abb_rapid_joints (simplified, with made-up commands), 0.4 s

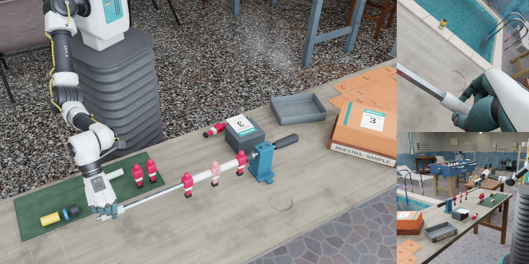R joints 33 30 68 19 -66 12, 575 -507 121, 0 0 -100, 93 -38 0, 9, tips 16 31 124, 16 64 125, 7 45 63, -10 41 57, -22 41 51. Torso joints 387. Base. Camera 1232 -856 1060, -49 56 -67, 77 64 -2
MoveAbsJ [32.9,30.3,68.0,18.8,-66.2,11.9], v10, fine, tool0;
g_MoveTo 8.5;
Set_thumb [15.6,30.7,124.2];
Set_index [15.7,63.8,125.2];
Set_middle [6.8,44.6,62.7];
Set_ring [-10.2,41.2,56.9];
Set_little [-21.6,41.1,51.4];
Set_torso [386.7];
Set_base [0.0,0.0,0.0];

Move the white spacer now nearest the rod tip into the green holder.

MoveAbsJ [31.7,40.4,61.6,31.4,-61.2,4.8], v300, fine, tool0;
g_MoveTo 0.0;
Set_thumb [16.0,42.8,120.6];
Set_index [17.4,50.3,121.3];
Set_middle [6.8,45.0,62.4];
Set_ring [-10.4,42.6,56.1];
Set_little [-21.2,41.0,51.3];
